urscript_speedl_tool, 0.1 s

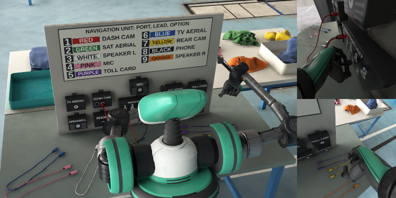R 386 1009 1495, -42 91 0, 56 25 79, 12, tips 17 28 106, 18 66 107, 6 43 75, -10 40 66, -21 39 60. L 11 1197 1544, -15 85 51, 96 1 27, 4, tips 17 -33 106, 20 -61 108, 6 -43 71, -10 -40 63, -21 -39 57. Base. Camera 1272, 2 57 82, 100 -3 0

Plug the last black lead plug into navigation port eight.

speedl(in_tool([0.000, 0.000, 0.000, 0.00, 0.00, 0.00]), a=5) # right
rq_move(223) # right
set_thumb([0.000, 0.000, 0.000]) # right
set_index([0.000, 0.000, 0.000]) # right
set_middle([0.000, 0.000, 0.000]) # right
set_ring([0.000, 0.000, 0.000]) # right
set_little([0.000, 0.000, 0.000]) # right
speedl(in_tool([0.000, 0.000, 0.000, 0.00, 0.00, 0.00]), a=5) # left
rq_move(255) # left
set_thumb([0.000, 0.000, 0.000]) # left
set_index([0.000, 0.000, 0.000]) # left
set_middle([0.000, 0.000, -0.009]) # left
set_ring([0.000, 0.000, 0.000]) # left
set_little([0.000, 0.000, 0.000]) # left
set_base([0.000, 0.000, 0.00])
